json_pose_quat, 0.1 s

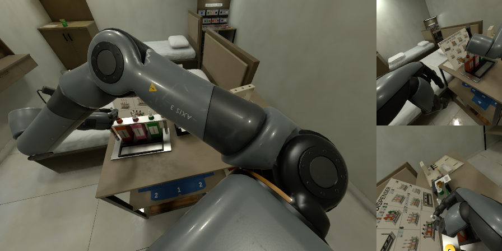R 621 -40 211, 72 -52 -46, -68 -67 -30, 0, tips 17 34 123, 24 56 125, 6 45 63, -14 43 57. L 617 356 304, -16 -30 -94, -68 72 -12, 12, tips 17 -26 124, 25 -67 125, 6 -44 75, -13 -40 66. Base. Head -38 48. Camera 113 -48 564, 53 -41 -74, -62 -79 0
{"right": {"position": [0.621, -0.040, 0.211], "rotation": [0.072, 0.756, -0.398, 0.514], "gripper": 0.000, "thumb": [0.017, 0.034, 0.123], "index": [0.024, 0.056, 0.125], "middle": [0.006, 0.045, 0.063], "ring": [-0.014, 0.043, 0.057]}, "left": {"position": [0.617, 0.356, 0.304], "rotation": [0.132, 0.355, -0.919, 0.114], "gripper": 0.012, "thumb": [0.017, -0.026, 0.124], "index": [0.025, -0.067, 0.125], "middle": [0.006, -0.044, 0.075], "ring": [-0.013, -0.040, 0.066]}, "base": [0.000, 0.000, 0.000], "head": [-0.662, 0.837]}

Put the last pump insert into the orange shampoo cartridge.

{"right": {"position": [0.620, -0.041, 0.197], "rotation": [0.071, 0.757, -0.399, 0.513], "thumb": [0.021, 0.049, 0.118], "index": [0.023, 0.042, 0.118], "middle": [0.006, 0.045, 0.064], "ring": [-0.013, 0.043, 0.057]}, "left": {"index": [0.026, -0.066, 0.125], "middle": [0.006, -0.043, 0.075]}}
